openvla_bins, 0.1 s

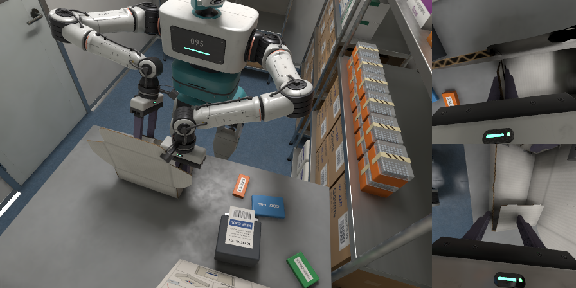R -256 -13 905, -21 87 45, -31 38 -87, 71. L -113 128 849, -12 73 67, -94 -30 17, 5. Base. Camera 786, 7 -64 -77

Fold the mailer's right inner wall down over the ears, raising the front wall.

129 133 133 131 127 127 139 128 128 128 128 128 128 1 128 128 128
